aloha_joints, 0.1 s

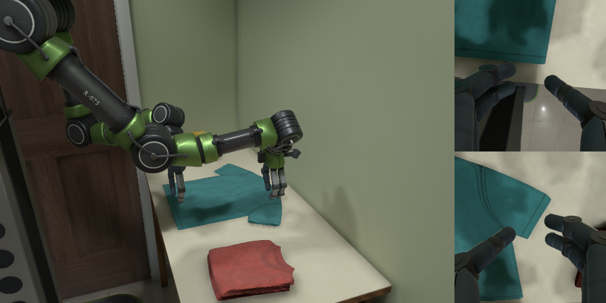R joints 5 31 67 40 -100 92, 653 -202 110, 0 0 -100, 0 -100 0, 32, tips 0 -25 145, 12 24 146, -12 24 146. L joints -42 5 105 29 -82 136, 382 -121 109, 0 0 -100, 1 -100 0, 31, tips 0 25 146, 12 -24 146, -12 -24 146. Torso joints 679. Base. Camera 235 -1054 649, 28 87 -40, 95 -32 -2
[-0.733, 0.085, 1.840, 0.503, -1.429, 2.366, 0.25, 0.000, 0.025, 0.146, 0.012, -0.024, 0.146, -0.012, -0.024, 0.146, 0.089, 0.549, 1.174, 0.707, -1.740, 1.598, 0.25, 0.000, -0.025, 0.145, 0.012, 0.024, 0.146, -0.012, 0.024, 0.146, 0.679, 0.000, 0.000, 0.000]

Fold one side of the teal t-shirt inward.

[-0.734, 0.087, 1.843, 0.502, -1.433, 2.370, 0.25, 0.000, 0.025, 0.146, 0.012, -0.024, 0.146, -0.012, -0.024, 0.146, 0.088, 0.550, 1.178, 0.707, -1.742, 1.602, 0.26, 0.000, -0.025, 0.145, 0.012, 0.024, 0.146, -0.012, 0.024, 0.146, 0.653, 0.000, 0.000, 0.000]
